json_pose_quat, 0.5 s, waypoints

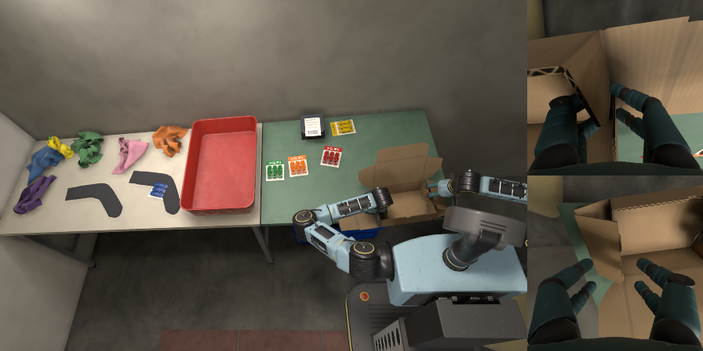R 422 -124 139, 34 8 -94, -2 100 8, 57, tips 19 -37 131, 19 36 131, -19 36 131, -19 -36 131. L 411 116 19, 24 -1 -97, 2 100 -1, 0, tips 20 -2 127, 19 -15 127, -19 -7 126, -19 7 125. Base. Camera -194 391 1390, 50 14 -85, 2 -99 -15
{"right": {"position": [0.422, -0.124, 0.139], "rotation": [0.174, -0.001, 0.984, 0.043], "gripper": 0.057, "thumb": [0.019, -0.037, 0.131], "index": [0.019, 0.036, 0.131], "middle": [-0.019, 0.036, 0.131], "ring": [-0.019, -0.036, 0.131]}, "left": {"position": [0.411, 0.116, 0.019], "rotation": [0.121, 0.010, 0.993, -0.005], "gripper": 0.000, "thumb": [0.020, -0.002, 0.127], "index": [0.019, -0.015, 0.127], "middle": [-0.019, -0.007, 0.126], "ring": [-0.019, 0.007, 0.125]}, "base": [0.000, 0.000, 0.000]}

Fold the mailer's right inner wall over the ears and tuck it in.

{"right": {"position": [0.427, -0.153, 0.122], "rotation": [0.102, -0.017, 0.965, 0.240], "gripper": 0.058, "index": [0.019, 0.037, 0.131], "middle": [-0.019, 0.037, 0.131], "ring": [-0.019, -0.037, 0.131]}, "left": {"position": [0.411, 0.117, 0.011], "rotation": [0.121, 0.010, 0.993, -0.002], "thumb": [0.021, -0.009, 0.123], "index": [0.019, 0.001, 0.121], "middle": [-0.019, 0.004, 0.119], "ring": [-0.019, -0.005, 0.118]}}
